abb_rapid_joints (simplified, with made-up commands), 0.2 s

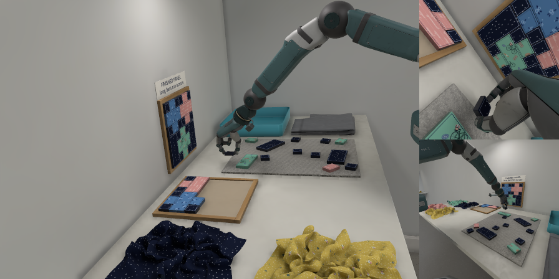R joints 37 58 78 4 -22, 618 -421 62, -8 -23 -97, 94 -33 0, 18, tips 15 24 124, 15 71 125, 6 44 72. Torso joints 664. Base. Camera 685 837 518, 0 -95 -30, -99 3 -10
MoveAbsJ [37.1,57.7,78.4,4.5,-22.2], v10, fine, tool0;
g_MoveTo 18.3;
Set_thumb [15.1,24.1,124.1];
Set_index [15.2,71.1,125.0];
Set_middle [6.4,43.5,71.9];
Set_torso [663.7];
Set_base [0.0,0.0,0.0];

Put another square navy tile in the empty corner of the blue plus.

MoveAbsJ [32.9,56.1,81.4,4.1,-16.6], v300, fine, tool0;
g_MoveTo 15.8;
Set_thumb [15.2,25.7,123.8];
Set_index [15.3,70.0,124.5];
Set_middle [6.3,43.5,71.8];
